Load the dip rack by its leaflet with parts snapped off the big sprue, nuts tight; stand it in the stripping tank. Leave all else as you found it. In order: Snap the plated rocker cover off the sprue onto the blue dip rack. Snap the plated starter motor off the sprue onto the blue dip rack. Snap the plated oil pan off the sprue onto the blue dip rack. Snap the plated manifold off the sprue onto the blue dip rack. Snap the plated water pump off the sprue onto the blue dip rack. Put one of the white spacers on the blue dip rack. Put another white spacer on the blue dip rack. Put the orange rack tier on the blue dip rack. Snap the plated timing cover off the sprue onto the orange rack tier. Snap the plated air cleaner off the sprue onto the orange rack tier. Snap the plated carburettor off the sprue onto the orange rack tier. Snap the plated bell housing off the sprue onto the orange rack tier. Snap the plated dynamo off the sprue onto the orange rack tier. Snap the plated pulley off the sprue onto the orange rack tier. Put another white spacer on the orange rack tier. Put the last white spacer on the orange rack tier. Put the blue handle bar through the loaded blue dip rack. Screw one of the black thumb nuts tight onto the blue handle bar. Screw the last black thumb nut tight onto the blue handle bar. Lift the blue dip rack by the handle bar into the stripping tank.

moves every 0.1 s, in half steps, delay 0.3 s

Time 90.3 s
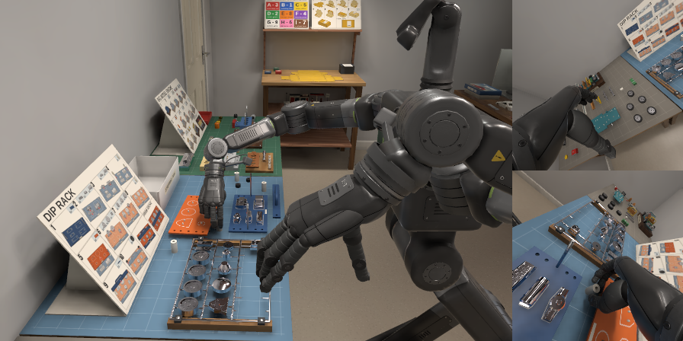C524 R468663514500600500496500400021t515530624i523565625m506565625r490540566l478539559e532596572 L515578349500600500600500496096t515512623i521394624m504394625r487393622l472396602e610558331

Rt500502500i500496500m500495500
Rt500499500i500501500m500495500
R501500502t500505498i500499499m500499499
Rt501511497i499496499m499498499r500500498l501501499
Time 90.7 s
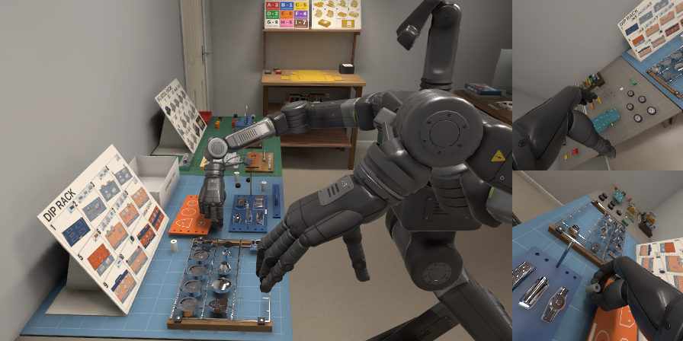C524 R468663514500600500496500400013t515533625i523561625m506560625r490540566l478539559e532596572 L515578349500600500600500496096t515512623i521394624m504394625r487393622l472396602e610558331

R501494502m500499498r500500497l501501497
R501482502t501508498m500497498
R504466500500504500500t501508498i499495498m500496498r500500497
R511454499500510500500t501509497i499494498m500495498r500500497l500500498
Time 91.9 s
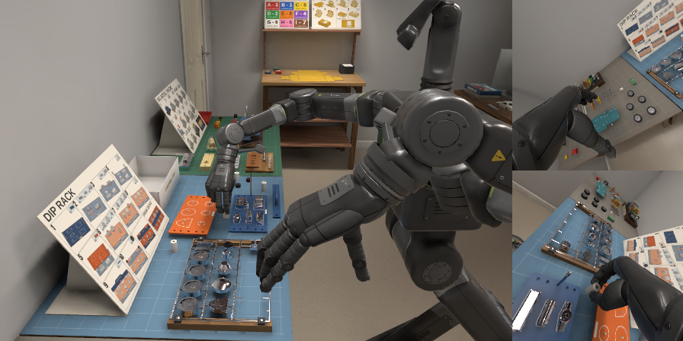C524 R476649514500600500472500404010t515535624i524561625m507559625r490540559l479541553e541587582 L515578349500600500600500496096t515512623i521394624m504394625r487393622l472396602e610558331

R540460496499542498500m500494497r500501499
R539462497499540498500
R532468498500534500500
R523476498500526500500
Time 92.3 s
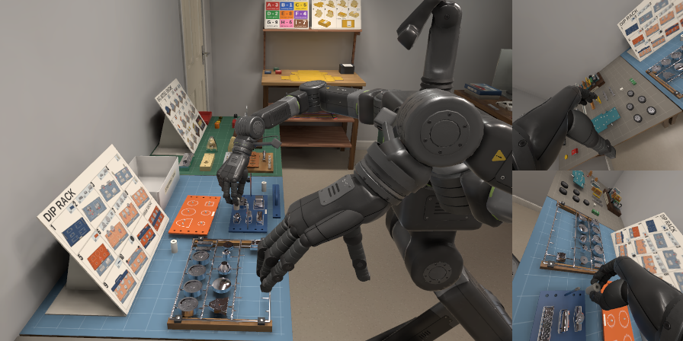C524 R484642513500600500447500415009t515536624i524560625m506558625r490542557l478542551e549582589 L515578349500600500600500496096t515512623i521394624m504394625r487393622l472396602e610558331

R513484500500516500500e510490506
R507492501499508498500e504490503
hold
hold
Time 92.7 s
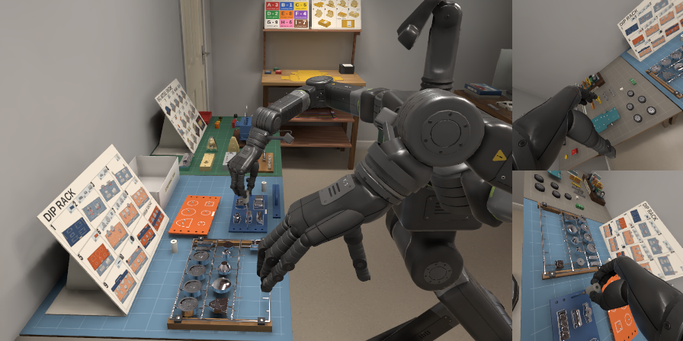C524 R490635512499600500429500430009t515535624i524560625m506558625r490542556l478542551e554579592 L515578349499600500600501496096t515512623i521394624m504394625r487393622l472396602e610558331

hold
hold
hold
Rt502514496r499501499
hold
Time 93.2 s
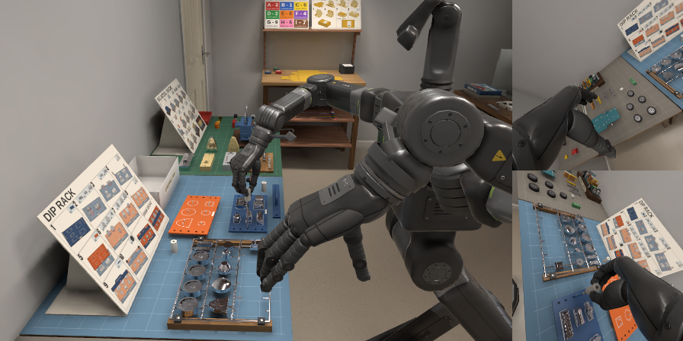C524 R491634512500600500427500432009t515535624i524560625m506558625r490542556l478542551e554577593 L515578349499600500600501496096t515512623i521394624m504394625r487393622l472396602e610558331

hold
R500502500
R500506500
R501510502
R501512502
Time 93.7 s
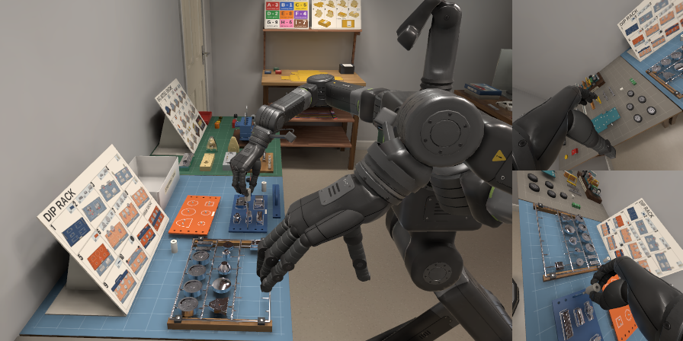C524 R491634512500600500427500432009t515535625i524560625m506558625r490543556l478542551e554577593 L515578349499600500600501496096t515512623i521394624m504394625r487393622l472396602e610558331

R499514503
R499514503
R498512501
R500512500
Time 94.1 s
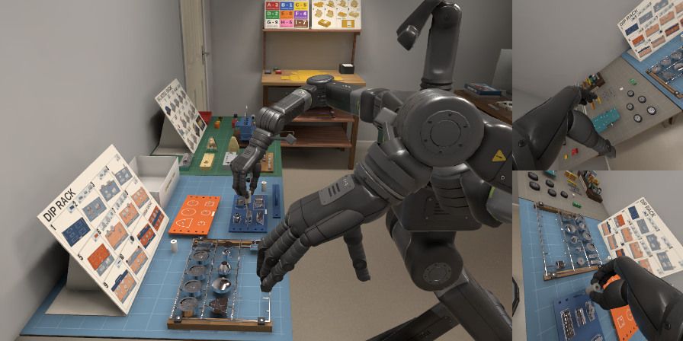C524 R492636512500600500427500432009t515535625i524560625m506558625r490543556l478542551e554578592 L515578349499600500600501496096t515512623i521394624m504394625r487393622l472396602e610558331

R500508500
hold
Rt503511496i498494498m500496498
Rt503509497m500497499
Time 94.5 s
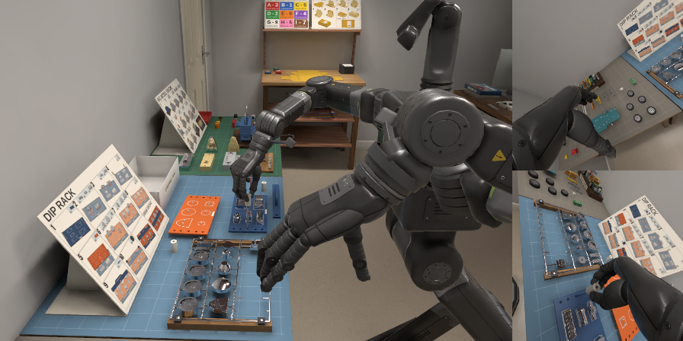C524 R492639512500600500427500432009t515535625i524560625m506558625r490543556l478542551e554579592 L515578349499600500600501496096t515512623i521394624m504394625r487393622l472396602e610558331

hold
R498504501t502510497i499494498
R498520501t501510497
R499538503
